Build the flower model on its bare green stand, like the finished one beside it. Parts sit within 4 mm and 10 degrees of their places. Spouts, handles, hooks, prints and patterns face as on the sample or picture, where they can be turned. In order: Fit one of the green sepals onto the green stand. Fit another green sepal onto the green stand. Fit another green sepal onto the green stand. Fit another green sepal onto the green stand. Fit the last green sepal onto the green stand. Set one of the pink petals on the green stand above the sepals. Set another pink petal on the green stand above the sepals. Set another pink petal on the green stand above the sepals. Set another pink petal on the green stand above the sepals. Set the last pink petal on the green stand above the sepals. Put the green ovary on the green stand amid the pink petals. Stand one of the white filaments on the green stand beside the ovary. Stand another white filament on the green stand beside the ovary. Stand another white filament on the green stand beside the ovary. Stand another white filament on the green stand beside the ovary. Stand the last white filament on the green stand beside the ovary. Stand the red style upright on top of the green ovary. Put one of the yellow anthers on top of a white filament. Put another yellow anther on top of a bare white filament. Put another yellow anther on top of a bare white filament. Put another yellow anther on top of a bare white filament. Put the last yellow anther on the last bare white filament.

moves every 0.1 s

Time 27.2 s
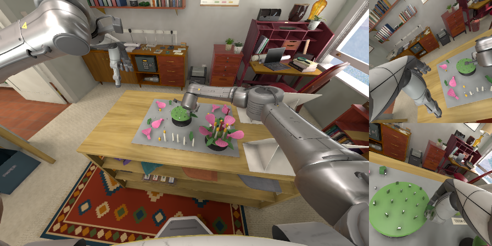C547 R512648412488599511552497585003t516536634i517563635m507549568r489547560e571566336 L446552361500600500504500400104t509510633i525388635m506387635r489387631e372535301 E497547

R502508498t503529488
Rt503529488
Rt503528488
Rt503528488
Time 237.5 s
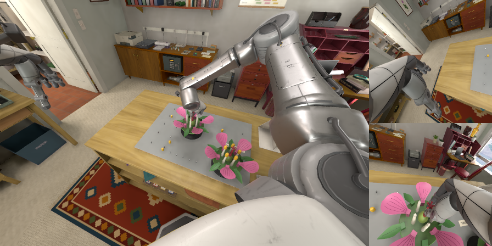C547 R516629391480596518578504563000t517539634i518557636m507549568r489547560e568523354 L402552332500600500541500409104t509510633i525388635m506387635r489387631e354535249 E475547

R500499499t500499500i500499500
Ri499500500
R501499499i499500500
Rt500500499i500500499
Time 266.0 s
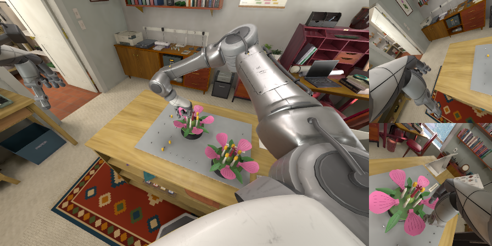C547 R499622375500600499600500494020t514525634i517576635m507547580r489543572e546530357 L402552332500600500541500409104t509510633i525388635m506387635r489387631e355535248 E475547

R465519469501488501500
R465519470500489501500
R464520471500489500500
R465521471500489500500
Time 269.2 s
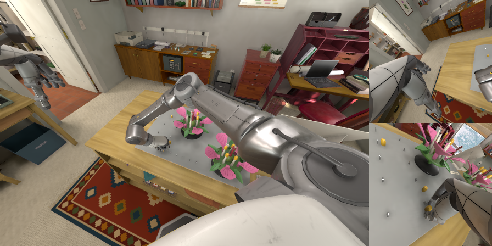C547 R468665351500600499595500532006t516534634i517566636m507547580r489543572e509562348 L402552332500600500541500409104t509510633i525388635m506387635r489387631e355535249 E475547

Rt501504500i501494500
Rt500504499i501494498
Rt502516495i503484494m500500497r500500497
Rt503527489i505475488
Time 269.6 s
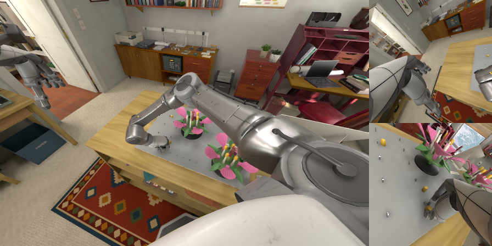C547 R468665351500600500595500532003t516536634i517562635m507547579r489543571e509562348 L402552332500600500541500409104t509510633i525388635m506387635r489387631e355535249 E475547

R501498500t503531486i505472486m500500496r500500497
R501494500t504531487i506471486m500500497r500500497
R502483500501502500500t503530487m500500497r500500497
R503470500501505500500t503530487m500500497r500500497
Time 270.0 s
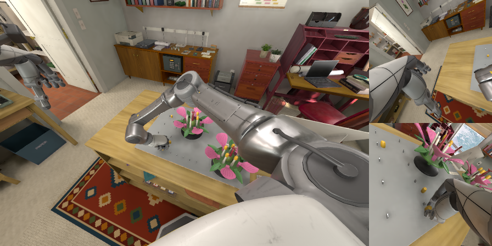C547 R468662351500600500595500531001t516537634i517562635m507548575r489543566e509560349 L402552332500600500541500409104t509510633i525388635m506387635r489387631e355535249 E475547

R506457502500509500500t503530487m500500497r500501497
R510449506499512500500t503530487m500500497r500501497
R517449511499514500500t503530487m500500497r500501497e521467510 Le500502501
R523452516500514500500t503530487m500500497
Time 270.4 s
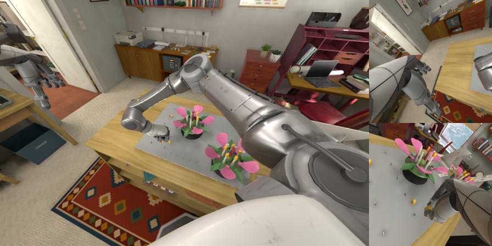C547 R472642354500600500599500516001t516537634i517562635m507548571r489545563e517546353 L402552332500600500541500409104t509510633i525388635m506387635r489387631e355535249 E475547

R531458521500514499500t503530487m500500497r500501498
R537466525499514499500t503530487m500501498
R541476529499514500500t503530487m500501498r500502499
R544482531500514500500t503530487
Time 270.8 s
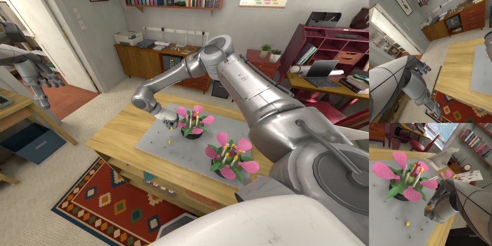C547 R486627364500600500600500495002t516537634i517562635m507549568r489546561e533536357 L402552332500600500541500409104t509510633i525388635m506387635r489387631e355535249 E475547

R546486531500514499500t503530487
R545488531500513499500t503530487
R541492528500512499500t503530487
R535497524500511500500t503530487
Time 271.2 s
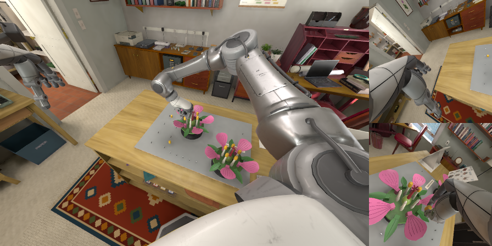C547 R505622378500600500597500476002t516537634i517562635m507549567r489547560e549533358 L402552332500600500541500409104t509510633i525388635m506387635r489387631e354535248 E475547

R523505516500507500500t503530487
R513510508501504499500t503530487
R505507502501502499500t503530487
Rt503530487
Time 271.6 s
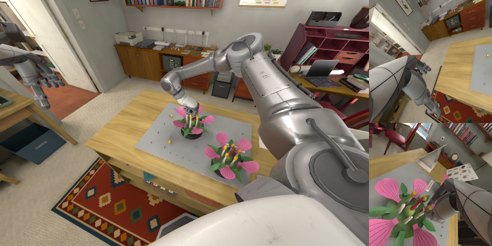C547 R511625382501600500595499468002t516537634i517562635m507549567r489547560e553536358 L402552332500600500541500409104t509510633i525388635m506387635r489387631e354535248 E475547

Rt503530487
R500499498t503530487
Rt503530487
Rt503530487
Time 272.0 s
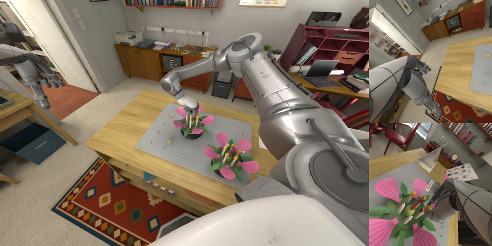C547 R511625382501600500595499468002t516537634i517562635m507549567r489547560e553536358 L402552332500600500541500409104t509510633i525388635m506387635r489387631e354535248 E475547

Rt503530487
R499500498t503530487
Rt503530487
Rt503530487
Rt503530487
Rt503530487
Rt503530487
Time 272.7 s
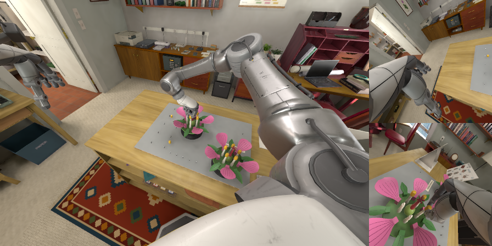C547 R511625382501600500595499468002t516537634i517562635m507549567r489547560e553536358 L402552332500600500541500409104t509510633i525388635m506387635r489387631e354535248 E475547

R502501498t503530487
R502502498t503530487
R502503498t503530487
R501503499t503530487
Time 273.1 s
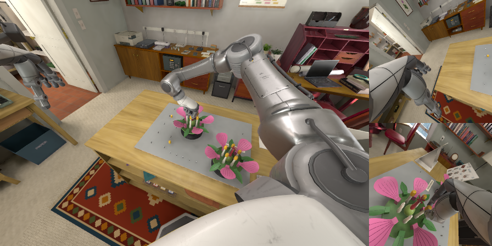C547 R511627382501600500595499468002t516537634i517562635m507549567r489547560e553536358 L402552332500600500541500409104t509510633i525388635m506387635r489387631e354535248 E475547

R500504499t503530487
R500503499t503530487
Rt503530487
R501500499t503530487
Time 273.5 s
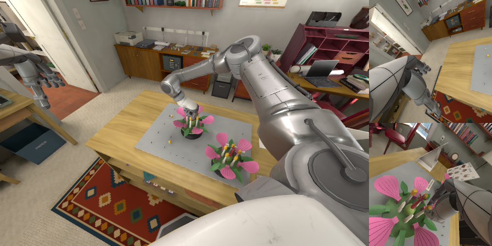C547 R511628382501600500595499468002t516537634i517562635m507549567r489547560e552537358 L402552332500600500541500409104t509510633i525388635m506387635r489387631e354535248 E475547

Rt503530487
Rt503530487
R501501499500500501500t503530487
R502503499500500504500t503530487
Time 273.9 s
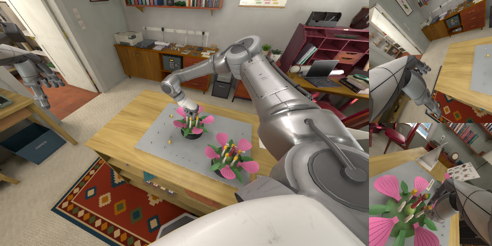C547 R511628382500600500595500468002t516537634i517562635m507549567r489547560e553537358 L402552332500600500541500409104t509510633i525388635m506387635r489387631e354535248 E475547

R502506499500500505500t503530487
R502508499t503530487
R502508499t503530487
R501507499t503529487
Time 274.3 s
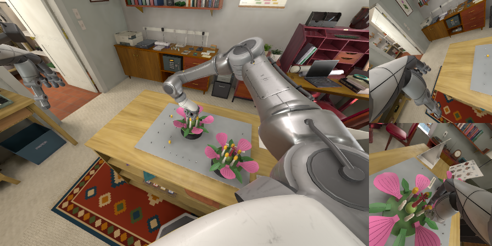C547 R511631382496600500595504468001t516538634i517562635m507549567r489547560e555539359 L402552332500600500541500409104t509510633i525388635m506387635r489387631e354535249 E475547

R501507499t503529487
R502507500t503529487
R502505500t503529488
R501502500t503529488
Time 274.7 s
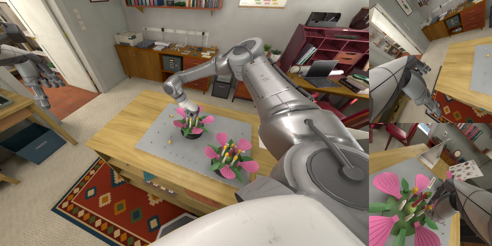C547 R511631382496600500595504468001t516538634i517562635m507549567r489547560e555539359 L402552332500600500541500409104t509510633i525388635m506387635r489387631e354535249 E475547

R501501500t503529488
Rt503529488
Rt503529488
Rt503529488
Rt503529488
R501501499t502515495i503485494
R501499499t500501500i500499500
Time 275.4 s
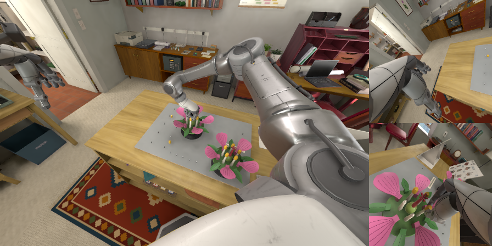C547 R511630382496600500595504468002t516537634i517562635m507549567r489547560e555538359 L402552332500600500541500409104t509510633i525388635m506387635r489387631e354535249 E475547

Rt500499500i500501500
R501499499
Rt500500499i500500499
Rt500500499i500501500
R500497499t499496500i499505500m500500501
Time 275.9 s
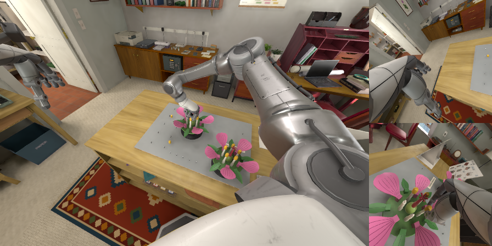C547 R512630382496600500595504468006t516535634i517565635m507549567r489547560e555538358 L402552332500600500541500409104t509510633i525388635m506387635r489387631e354535248 E475547

R500495499t499492500i499510500m500500502r500498505
R500488498500499500500t498491500i499510500m500498508
R499478497500498500500t499494500m500499505r500499506
R489477493500494500500m499499507r500499506e490486499
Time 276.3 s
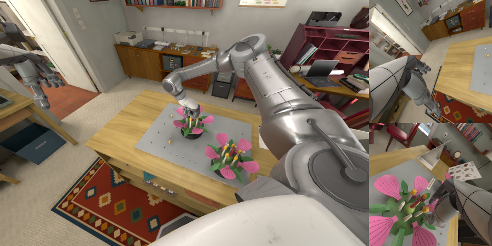C547 R511627381496600500595504469018t515527634i516575635m507547573r489545565e556535358 L402552332500600500541500409104t509510633i525388635m506387635r489387631e354535248 E475547

R473486485500487499500t500500501m499500506e476489499
R461497478501483499500r500499503
R457503477501482499500
R458508477501481499500
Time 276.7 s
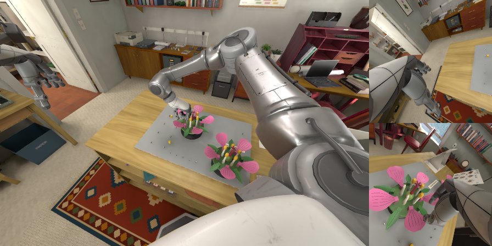C547 R497623374497600500600503491020t514526634i516576635m506547579r489544571e544532358 L402552332500600500541500409104t509510633i525388635m506387635r489387631e354535249 E475547

R461513478501481499500m500500501r500500501
R465520479500482499500
R471528482500482499500
R479537488500483499500
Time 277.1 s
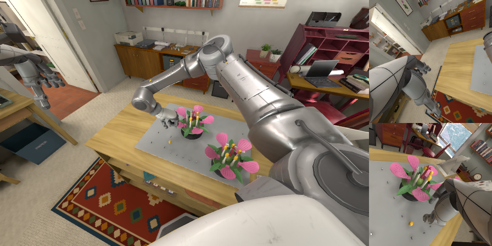C547 R482630367499600500599501516019t514526635i516576635m507547580r489544571e528538356 L402552332500600500541500409104t509510633i525388635m506387635r489387631e355535249 E475547

R489544494501487500500
R497546497501492501500
R501544499500496501500
R503536499
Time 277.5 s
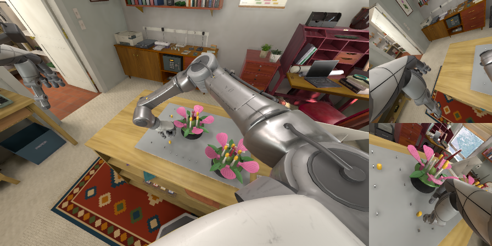C547 R478651364500600500595500533019t514526635i516576635m507547580r489544572e521550354 L402552332500600500541500409104t509510633i525388635m506387635r489387631e355535249 E475547

R502525499
R501515499
hold
hold
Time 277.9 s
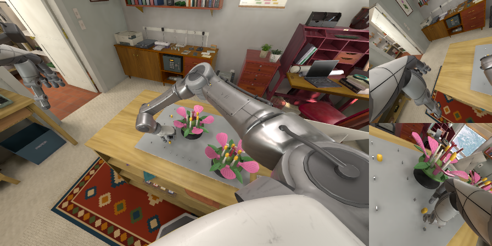C547 R478659364500600500594500533019t514526635i516576635m507547580r489544572e519556353 L402552332500600500541500409104t509510633i525388635m506387635r489387631e355535248 E475547

hold
hold
hold
R502499500
R503499500
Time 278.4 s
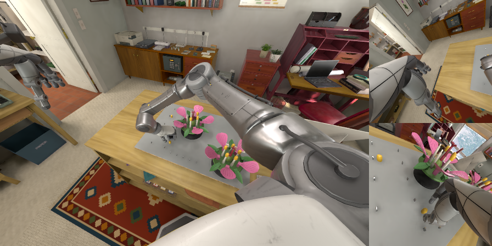C547 R478659364500600500594500533019t514526635i516576635m507547580r489544572e520555354 L402552332500600500541500409104t509510633i525388635m506387635r489387631e355535248 E475547

hold
hold
hold
R501508500t501505500i500496500
R500516501t501506500i500495500
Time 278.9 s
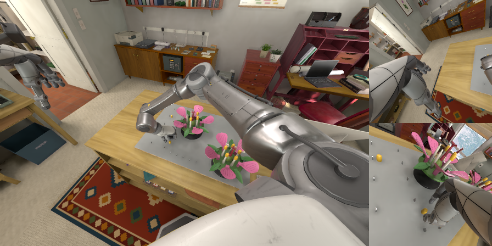C547 R478660365500600500595500533018t515527635i516576635m507547580r489544572e520556354 L402552332500600500541500409104t509510633i525388635m506387635r489387631e354535249 E475547

R500515500t501506500i500495500
R501509500t501505500i500495500
R502504499t501505500i500495500
Rt501505500i500495500
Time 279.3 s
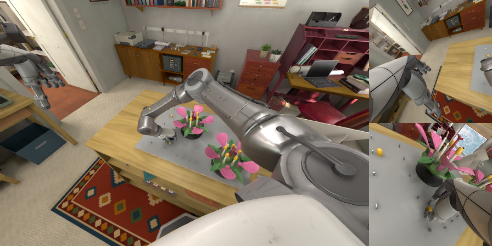C547 R478665365500600500595500533007t516534635i517569636m507547580r489544572e519560353 L402552332500600500541500409104t509510633i525388635m506387635r489387631e355535248 E475547

R501499499t501505500i501494500
Rt501505500i501494500
Rt501505498i501495498
Rt501516494i502484494m500500498r500500497
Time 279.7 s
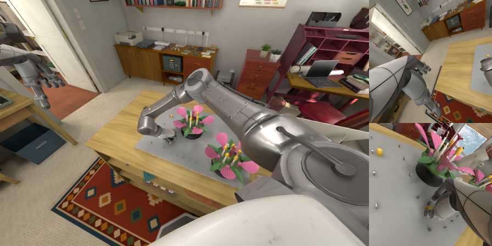C547 R478665365500600500594500533002t516538635i517565636m507547580r489544572e518560353 L402552332500600500541500409104t509510633i525388635m506387635r489387631e355535249 E475547

Rt503527488i504474488m500500496
Rt503530487i505471487r500500497
R501498499t503529487i503470486m500500497r500500497
R501494499t503528488m500500497r500500497
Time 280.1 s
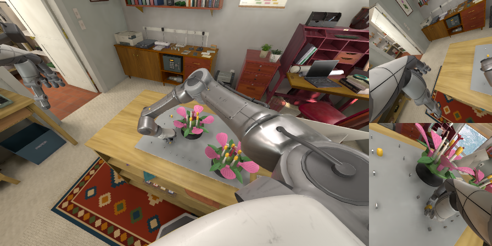C547 R478665365500600500594500533000t517540634i519564635m507547576r489544568e518560353 L402552332500600500541500409104t509510633i525388635m506387635r489387631e355535248 E475547

R501483499t503529487i503471486m500500497r500500497
R501471499t504529487m500500497r500500497
R502459500t504529487m500500497r500501497
R502450500500499500500t504529487m500500497r500501497
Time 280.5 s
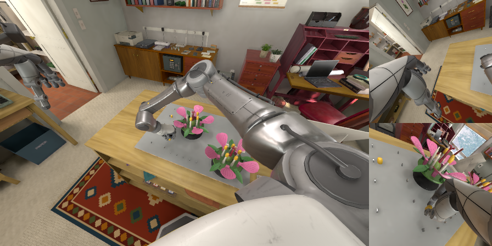C547 R478656365500600500594500533000t517539634i518564635m507547572r489544564e521552354 L402552332500600500541500409104t509510633i525388635m506387635r489387631e355535248 E475547

R503446501500496500500t504529487m500500497e509461503
R506447504500492499500t504529487m500501497r500501498e510458501
R514452512500488499500t504529487
R523458521500486500500t504529487r499501499
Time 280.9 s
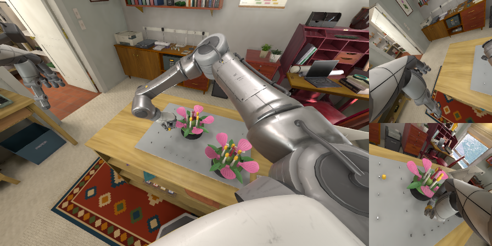C547 R481631367500600501590500543001t517539634i518564635m507548568r489546561e528533355 L402552332500600500541500409104t509510633i525388635m506387635r489387631e355535249 E475547

R531468528500486500500t504529487m500501499
R535477533500486500500t504529487
R538484536500485499500t504529487r500501500
R539488536500485499500t504529487
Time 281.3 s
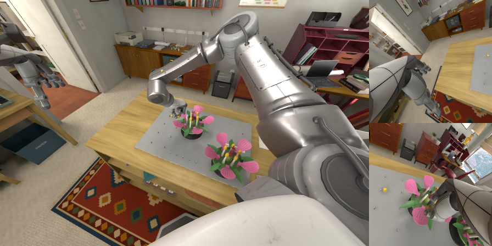C547 R494621381500600500579500562001t517539634i518564635m507549567r488546560e545523356 L402552332500600500541500409104t509510633i525388635m506387635r489387631e354535248 E475547

R539491536501486500500t504529487
R537494535501486500500t504529487
R532502529501487500500t504529487
R525511522501490500500t504529487
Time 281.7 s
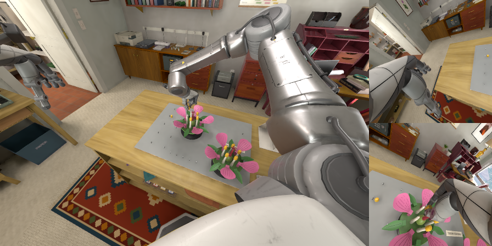C547 R510619396500600500564500577001t517539634i518564635m507549567r489547560e562520354 L402552332500600500541500409104t509510633i525388635m506387635r489387631e354535248 E475547

R513516512501494500500t504529487
R504516504t504529487
R499510499t504529487
Rt504529487
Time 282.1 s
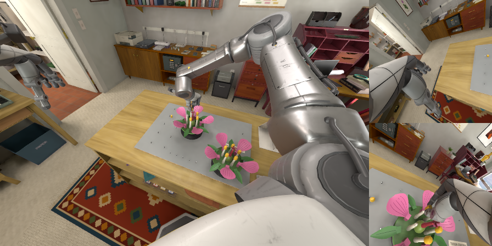C547 R513626399500600501560499580001t517539634i518564635m507549567r489547560e564524355 L402552332500600500541500409104t509510633i525388635m506387635r489387631e354535248 E475547

Rt505529487
Rt505529487
Rt505529487
R501499499t505529487
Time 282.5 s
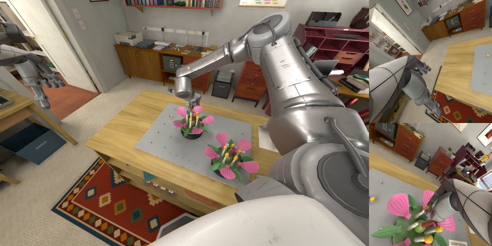C547 R513625399500600501560499580001t517539634i518564635m507549567r489547560e564524355 L402552332500600500541500409104t509510633i525388635m506387635r489387631e354535248 E475547

Rt505529487
R500499498t505529487
Rt505529487
hold
hold
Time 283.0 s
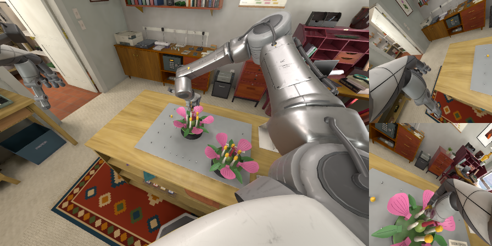C547 R513625399500600501560499580001t517539634i518564635m507549567r489547560e564524355 L402552332500600500541500409104t509510633i525388635m506387635r489387631e354535248 E475547

R499500499
R497500499
R498501499
R500502499
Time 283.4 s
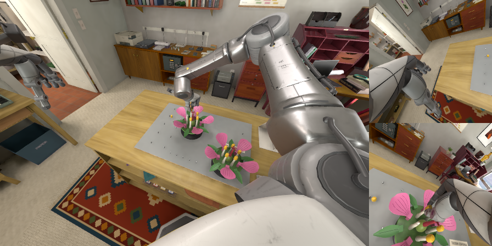C547 R512626399500600501560499580001t517539634i518564635m507549567r489547560e563524355 L402552332500600500541500409104t509510633i525388635m506387635r489387631e354535248 E475547

R501503499
R501504499
hold
hold
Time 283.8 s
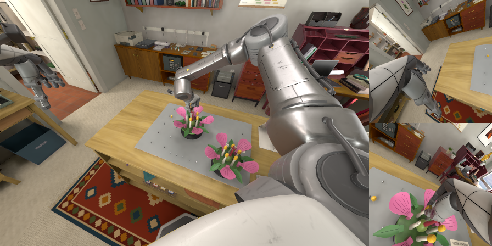C547 R512627399500600501560499580001t517539634i518564635m507549567r489547560e563525355 L402552332500600500541500409104t509510633i525388635m506387635r489387631e354535248 E475547

hold
R502504498501500500500
R503508497502500500500
R503509498e493505502
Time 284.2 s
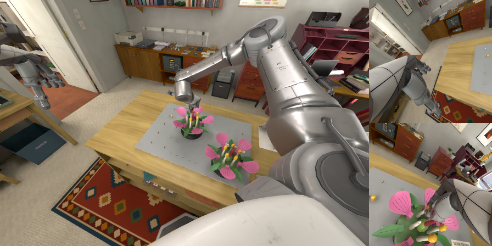C547 R513629399500600503560498580001t517540634i518564635m507549567r489547560e563526356 L402552332500600500541500409104t509510633i525388635m506387635r489387631e354535249 E475547

R502510499
R502508499
R502509499500500500500
R502509499
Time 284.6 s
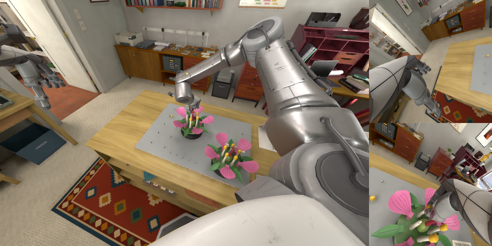C547 R513630399500600504560497580000t517540634i517564635m507549567r489547560e562526357 L402552332500600500541500409104t509510633i525388635m506387635r489387631e354535249 E475547

R502508499t503528487
R501505499t503528487
R501503499t503528487
R501502499t503528488
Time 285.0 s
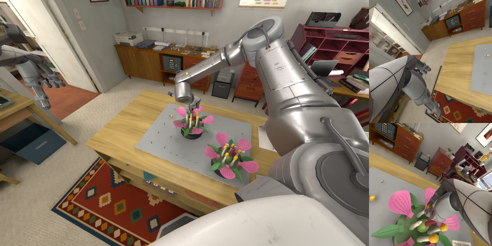C547 R513630399500600504560497580001t517540633i517564635m507549567r489547560e562526356 L402552332500600500541500409104t509510633i525388635m506387635r489387631e354535249 E475547

Rt503528488
Rt503529488
Rt503529487
R501503498t503529487
R502507498t503529487
R502509499t503529487
